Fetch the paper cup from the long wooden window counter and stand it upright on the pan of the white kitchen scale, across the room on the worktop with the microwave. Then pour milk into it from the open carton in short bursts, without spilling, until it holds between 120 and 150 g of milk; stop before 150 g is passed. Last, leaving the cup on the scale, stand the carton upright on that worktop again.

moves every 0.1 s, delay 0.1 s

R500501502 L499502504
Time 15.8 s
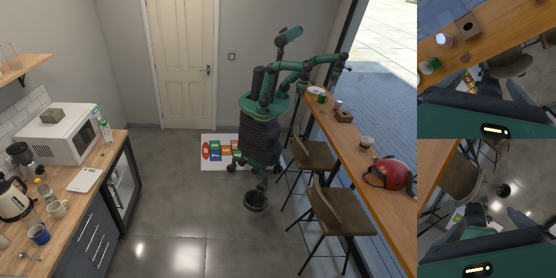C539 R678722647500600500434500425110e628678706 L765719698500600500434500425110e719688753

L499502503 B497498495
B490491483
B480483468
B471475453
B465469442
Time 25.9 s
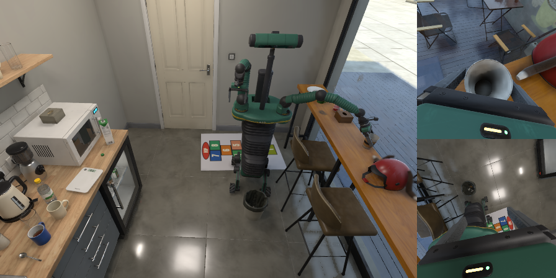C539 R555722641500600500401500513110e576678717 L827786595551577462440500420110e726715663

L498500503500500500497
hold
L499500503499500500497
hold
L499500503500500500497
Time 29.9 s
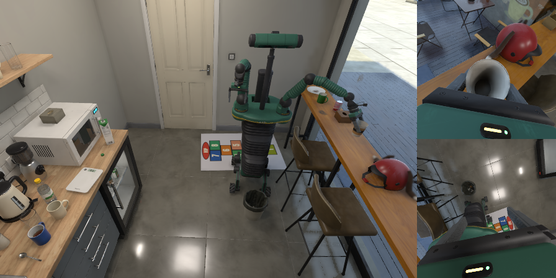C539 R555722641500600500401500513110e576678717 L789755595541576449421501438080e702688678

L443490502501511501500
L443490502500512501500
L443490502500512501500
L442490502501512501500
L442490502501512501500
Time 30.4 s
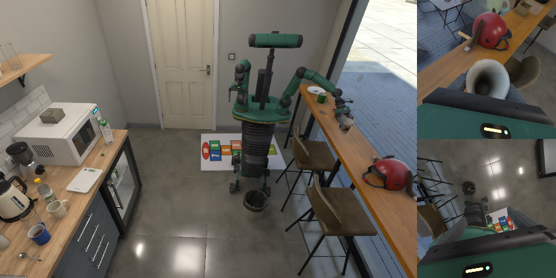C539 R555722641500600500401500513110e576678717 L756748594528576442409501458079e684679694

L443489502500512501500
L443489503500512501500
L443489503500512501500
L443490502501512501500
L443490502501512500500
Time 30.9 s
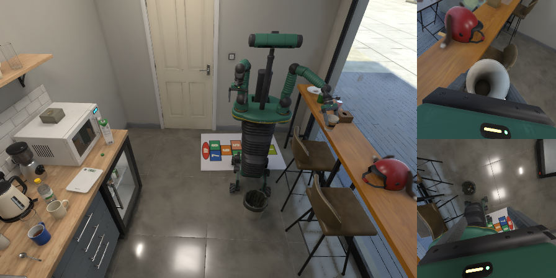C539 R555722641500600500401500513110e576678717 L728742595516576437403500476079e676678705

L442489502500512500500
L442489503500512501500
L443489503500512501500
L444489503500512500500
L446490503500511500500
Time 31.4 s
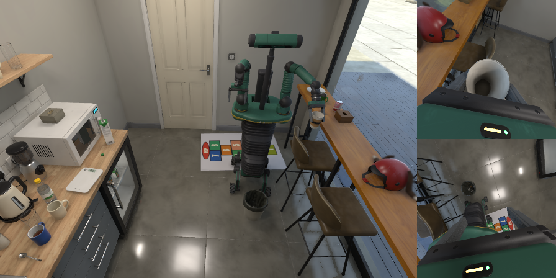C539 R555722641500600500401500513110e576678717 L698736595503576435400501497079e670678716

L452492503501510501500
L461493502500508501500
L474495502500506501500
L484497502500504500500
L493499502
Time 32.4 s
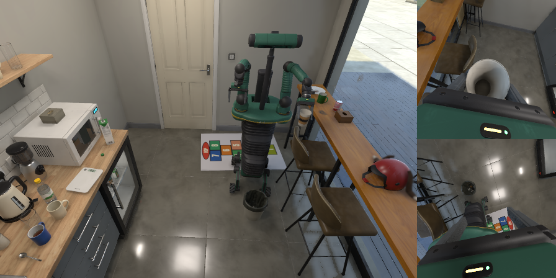C539 R555722641500600500401500513110e576678717 L676732595492576436401500512079e669679720

hold
L501501503
hold
L501501503
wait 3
B499497499
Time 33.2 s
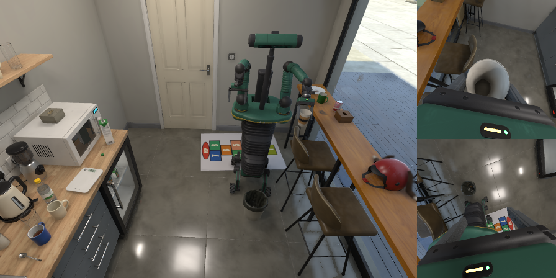C539 R555722641500600500401500513110e576678717 L676732595492576436401500512079e669679721

B498489495
B495477489
B492466484
B490456480
B488448476
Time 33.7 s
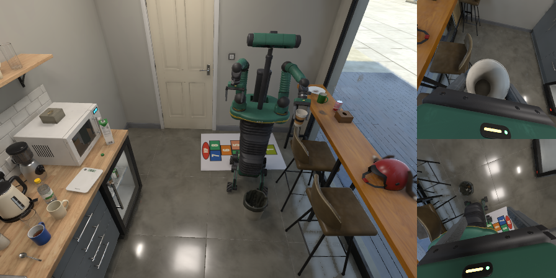C539 R546722646499600501401499515110e567678722 L666733596489577437401499516079e660679723

B486443473
B485441471
B485440471
B486442472
B487446474
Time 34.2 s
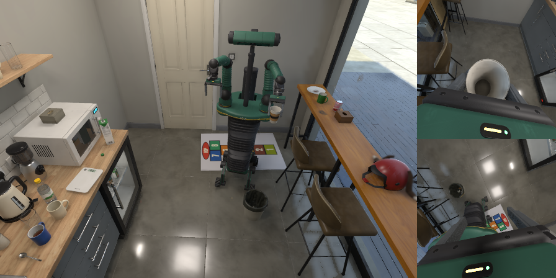C539 R501722671500600500404500527110e531678745 L614732608483577438404500527079e623679734

B488452477
B490460481
B493470486
L508502499 B496482491
B499493496
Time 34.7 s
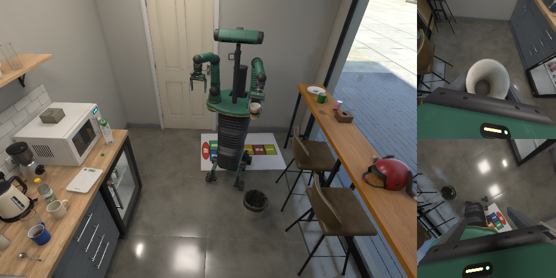C539 R476722689501600500406501534110e515678757 L584732618479576439406501533079e607679741

B504499497
B510501494
B517500490
B524499485
B531498481
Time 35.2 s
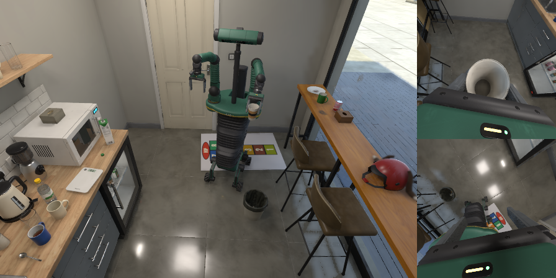C539 R475722687500600500407500536110e512678756 L582732614476576440407499536079e603679736

B536498477
B542498474
B547499471
B552499467
B557498464
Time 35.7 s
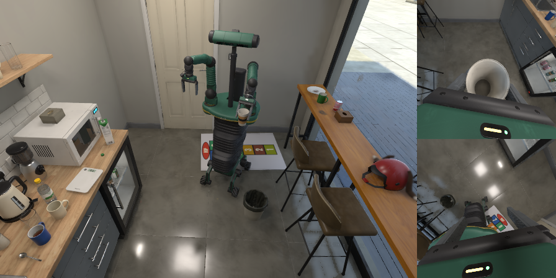C539 R458722677500600500410500544110e503678741 L558732594471576442410500544079e592679714

B560497460
B563496460
B566496459
B569496457
B570495456
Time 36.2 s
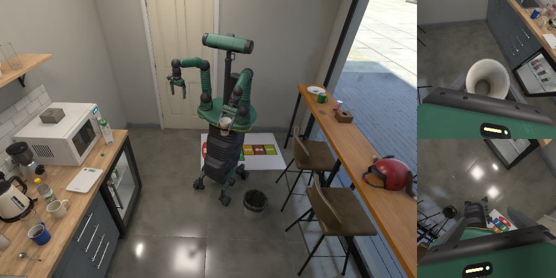C539 R434722662500600500418500557110e485678718 L520733565463577448418500557079e571679678

B570496456
B570496456
B570496456
B569496456
B567496459
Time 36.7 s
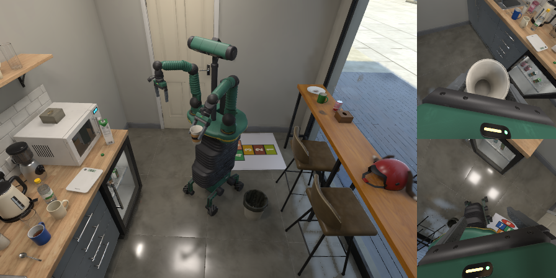C539 R402722652500600500429500571110e463678697 L470732542454576454429500571079e540679643

B564497460
B561497461
B558497463
B553498466
L502497505499500500500 B548498469
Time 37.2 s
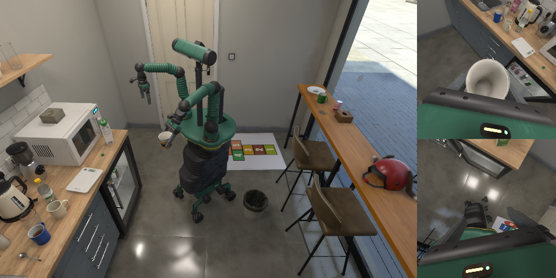C539 R372723645500600500441500581110e438678681 L422733526448577462441500581079e506678614

B543498473
B538498476
B532499480
B525499484
B518499488
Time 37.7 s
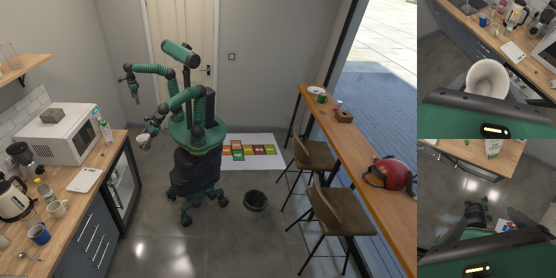C539 R352723645501600500449500586110e422678673 L390733522445577467449500586079e483678600

B512500492
L503497502 B506500496
B503503497
B505510492
B509519484
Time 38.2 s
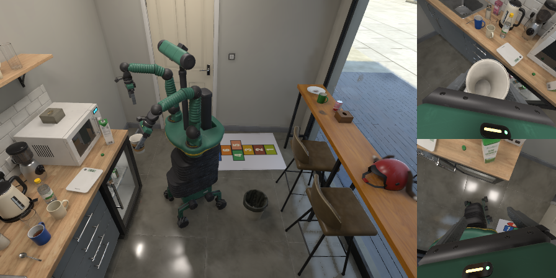C539 R348723646500600500452500588110e418678671 L382732521444577469452501588079e477678597

B514527477
B519534470
B523540464
B526546460
B528551455
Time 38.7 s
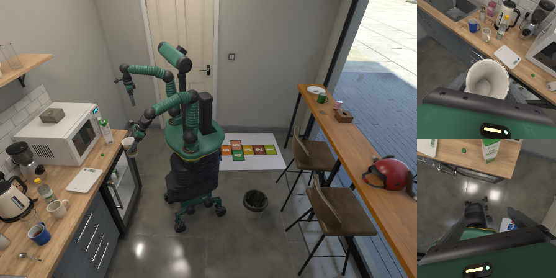C539 R349723639500600500461500592110e421678657 L370732511441576474461500592079e472678576

B531554451
B533556450
B534557449
B534558448
B533557449
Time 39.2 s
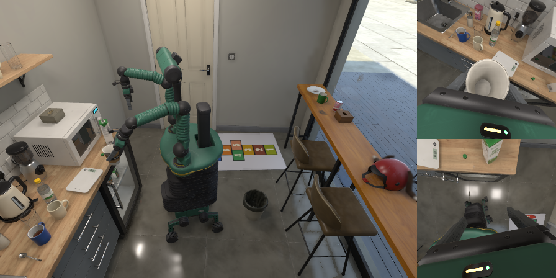C539 R348723623500600500481500598110e422678623 L343733493437577487481500598079e454678533

B532554451
B530551454
B527547459
B523541464
B519535469
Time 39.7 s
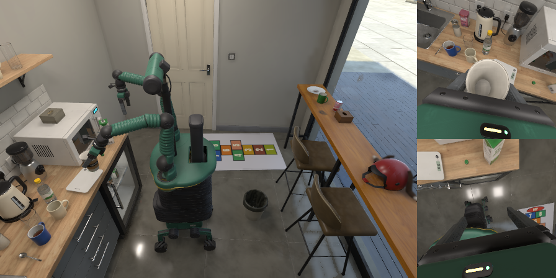C539 R345723610500600500497500600110e419678602 L319733483436577498497500600079e438678509

B515528475
B511520482
B506511490
hold
hold
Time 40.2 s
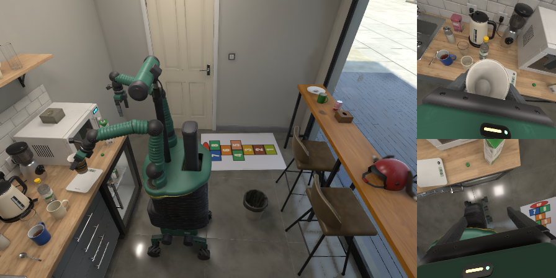C539 R343723604500600500506500600110e416678590 L306733480436577504505500600079e427678496

hold
hold
hold
hold
hold
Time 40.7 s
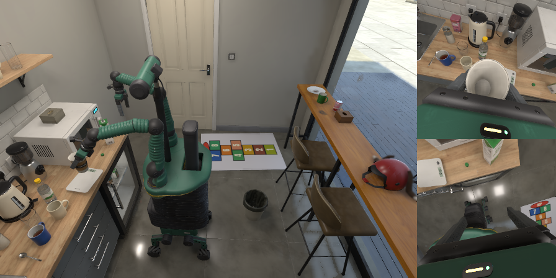C539 R344723606500600500506500600110e416678590 L307732481436576503505500600079e427678496

hold
hold
hold
R498502500501501502500 L498502503500501500500
R494507501502503504500 L495507506500502500500
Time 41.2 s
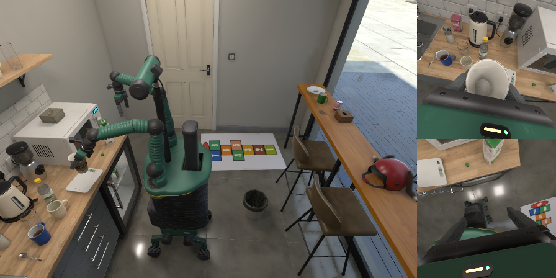C539 R343723605500600500506500600110e416678590 L307733481436576503505500600079e427678495

R489513501504506506500 L490514511500504500500
R484518502506508508500 L486520516500505500500
R480522503507509511500 L482526521500506500500
R478524503507510512500 L479529524500508501500
R478525503507511513500 L478530525500508501500
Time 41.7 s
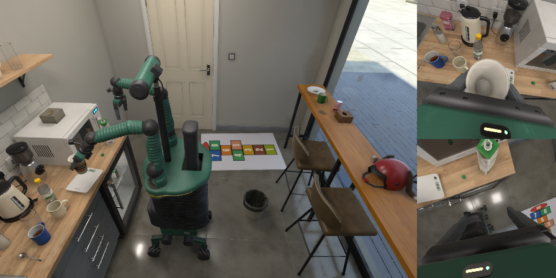C539 R336731606489599509517493598110e420678589 L300742488437577508513500599079e420678493

R478525503507511513500 L478531525500508500500
R478524503508511513500 L478530525500508500500
R478524504508511513500 L478530525501508501500
R479524504508511513500 L479530524501508501500
R479524504508510513500 L479530524500508501500
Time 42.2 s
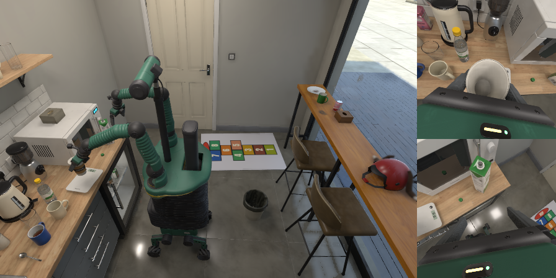C539 R323746608471592526540487591110e421678588 L287759501439577518528500596079e402679489

R479524503508510513500 L478530524500508501500
R479524503507511513500 L478530524500508501500
R479524503507511513500 L481530522500507501500
R479524503508510512500 L484530519501506500500
R479524503508510513500 L489529514501505500500
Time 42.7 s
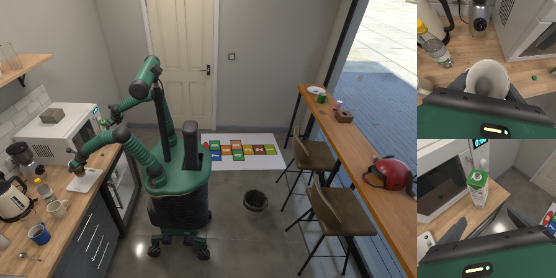C539 R312760610459579546560486579110e413678588 L275777513442577526541500591079e382685486

R479524504508511513500 L492528509500503501500
R479523503508511513500 L496525505500502501500
R480522503508510513500 L499523503
R481522503508510513500 L501521500
R482521503507509512500 L501518500
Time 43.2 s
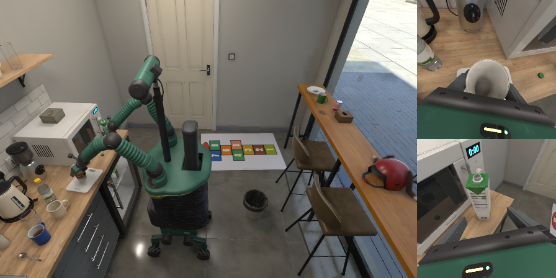C539 R300773612455562564577491563110e391684585 L271792518443577530546500589079e370693482

R484517503506508510500 L501513500
R488514503505507509500 L502510500
R493509502504505506500 L502506500
R496505501503502504500 L502505500
hold
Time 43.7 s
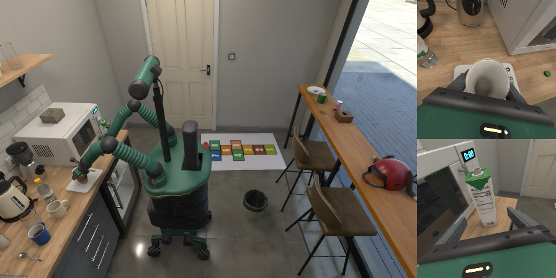C539 R292783613456547576586499551110e374694580 L270799518443576530546500589079e367696479

hold
R501499500500500500500
hold
L501500501500500500531
hold
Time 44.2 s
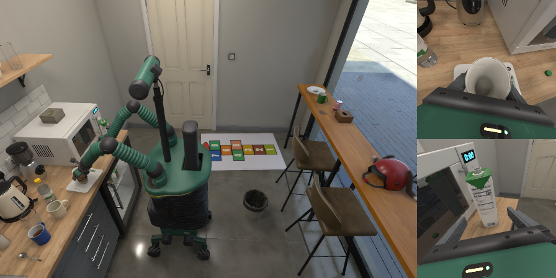C539 R291783613455545577586500550110e373696579 L271800518443577530546500589079e366697479

R501499501
hold
hold
hold
L502498500
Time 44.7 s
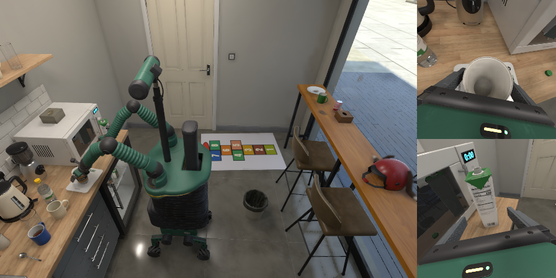C539 R291784613455545577586500550110e373696579 L271801518443577530546500589110e366697479

L505494498
R501499501 L509487496
R499500504 L516477492
R497501510500501500500 L523469489
R493504518 L527464485
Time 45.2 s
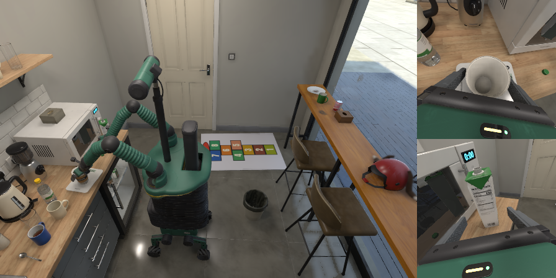C539 R291784614455545577586500550110e372696579 L274796516443577530546500589110e371693478

R489507525 L528462481500502500500
R487511529500501500500 L525464474501506501500
R485514530 L521470466502509502500
R485514528 L515477460503512503500
R487513524 L511482458504514504500e514505468
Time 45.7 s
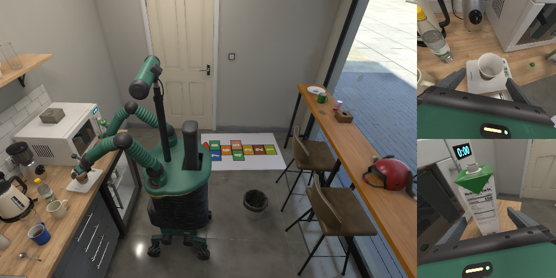C539 R284789627457545578588499548110e366701583 L287778504443575534552500585110e391684472

R490510520 L508485462504513504500e507508472
R492508516 L506488470503510503500e504508476
R495505512 L505492479502507502500
R497502508 L504495488501504501500
L502497495500502501500
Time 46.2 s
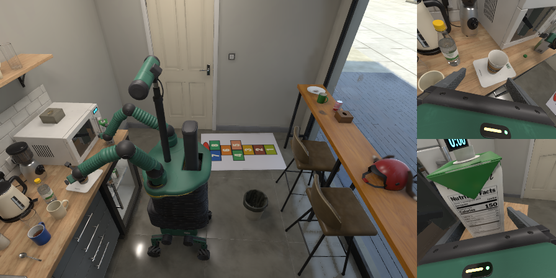C539 R279795636457545578588499548110e361706587 L291771486447570549568500573110e397687459

R501499502
L501498501500500500500
hold
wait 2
R502498501 L501497501
L501496502
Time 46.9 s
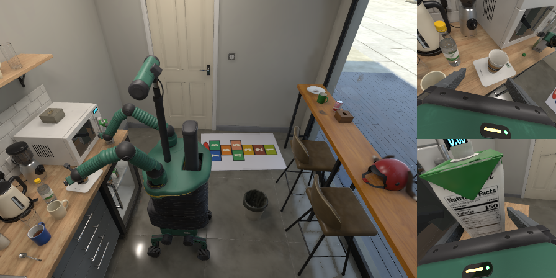C539 R278796637457545578587499549110e361707587 L292771485448569550569500572110e397687458

R502498501 L501496502
hold
hold
hold
R501498501500500500460
R501498501500500501460
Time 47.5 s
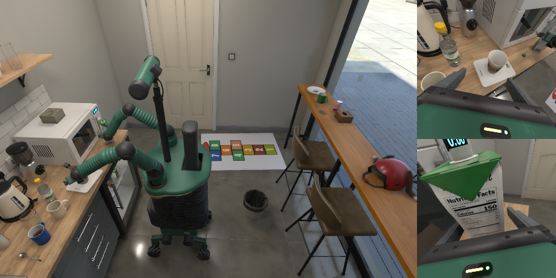C539 R278795637457545578587499549109e361706587 L291770485448569550569500572110e397687458

R501499501499500501460
R501499501500500500460
R501499501500500500460
R502499501500500500460
R502499501500500500490
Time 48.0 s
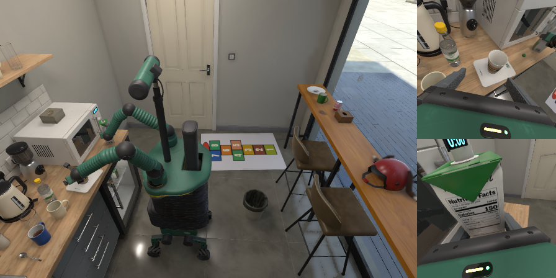C539 R278795637457545578587500549067e361706587 L291770485448569550569500572110e397687458

R502499501500500500490
R502499501500500500490
hold
hold
hold
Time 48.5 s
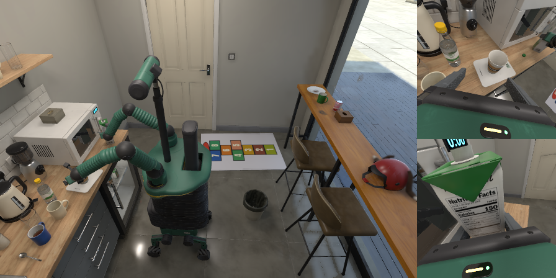C539 R278795637457545578587500549067e361706587 L291770485448569550569500572110e397687458

hold
R502493501
R502484500
R501470496500498500500
R502461489500495500500
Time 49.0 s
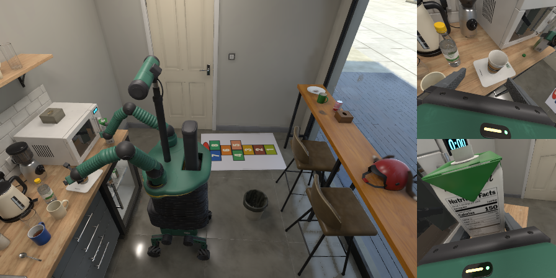C539 R278790637456546577587499550067e364703587 L291770485448570550569500572110e397687458

R504468474500490501500
R505480460500485501500
R504489452500483500500
R504493451500483500500
R504496450501482500500e513491496
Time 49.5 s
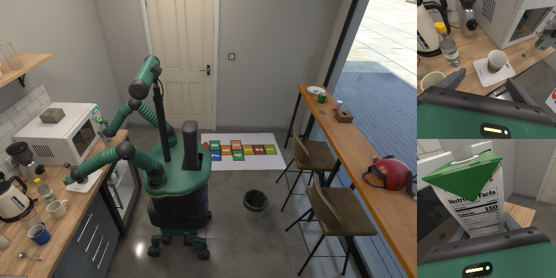C539 R280780619439546565573500569067e375693584 L291770485448569550569500572110e397687458

R504496449502482499500
R503497448504484498500
R501497447505485497500
R499499446507487496500
R498500447510489496500
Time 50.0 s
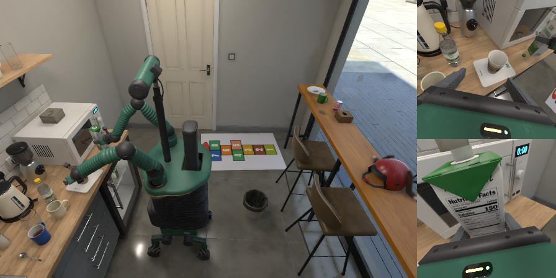C539 R281780591424545547549492587067e380690580 L291770485448569550569500572110e397687458

R497501448512490495500
R495501449513491495500
R495501449513492495500
R495501450514492495500
R495501452514492495500e483522482
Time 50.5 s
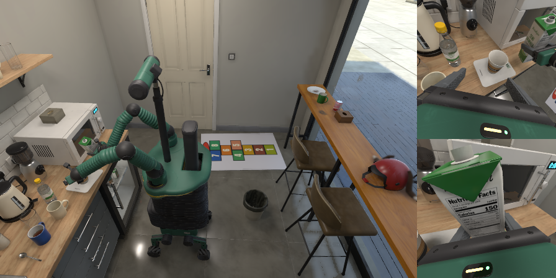C539 R278782562421542544532467589067e375696569 L291770485448570550569500572110e397687458

R496501457513493495500e481523488
R497501471511495496500e483521491
R499500485510497497500e489515492
R501499495507498498500e493510496
R502498500504499499500e495506499
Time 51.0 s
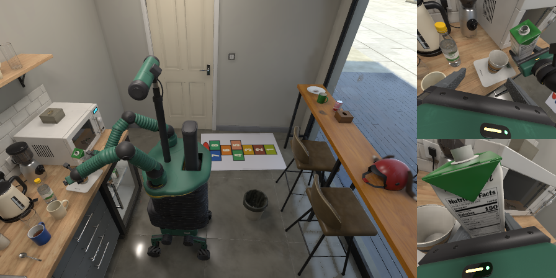C539 R276784545420538547521445581067e367707561 L291770485448569550569500572110e397687458

R502497502503500499500
hold
hold
R502497502502500500500
R502498503505500500500
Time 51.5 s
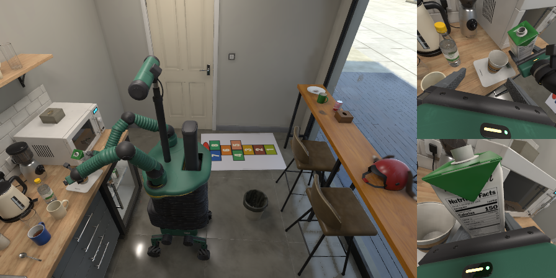C539 R276784545420538548520442579067e367707562 L291770485448569550569500572110e397687458

R502499503510500499500e493511496
R502499504513500497500
R503495506515500496500e493510497
R504489508516500496500e496506498
R505487510515500496500e498504497 L502498501
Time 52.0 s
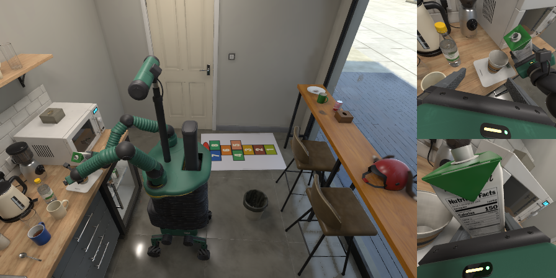C539 R277783547422530555517426565067e364711560 L291770485448569550569500572110e397687458

R504488511515500496500e498505498
R504491510516500496500e496508497
R504496509516500496500e494511497
R503499507516500496500e493513496
R503499506516500496500e492514496
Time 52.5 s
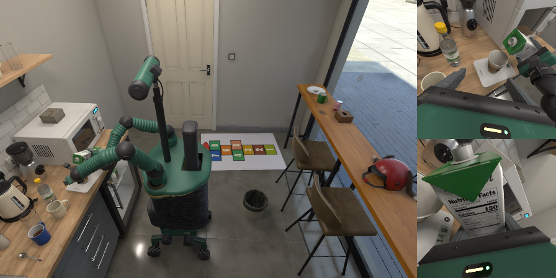C539 R278780552424519562510409540067e363714559 L291770485448569550569500572110e397687458

R503494505515500497500e495510496
R503489505515500497500e496507498
R503487503514500496500e498505498
R502487502512500497500
R501488502510500498500
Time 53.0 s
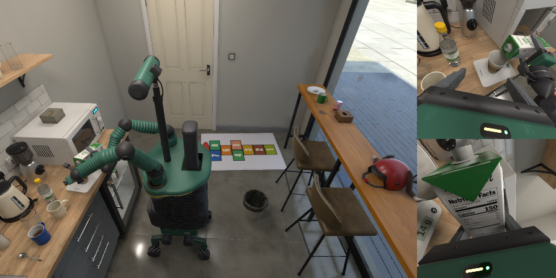C539 R278777554425506566503401514067e360718558 L291770485448569550569500572110e397687458

R501489501509500498500e498503500
R502490501508500498500
R502492501506500499500
R502493501503500500500
R501495501502500500500e497503503
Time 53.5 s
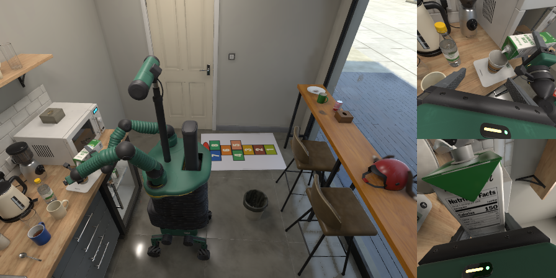C539 R278773554425499566500400499067e360719557 L291770485448569550569500572110e397687458

R501496501e496503504
hold
hold
R502498501499500500500
R502500501497500500500
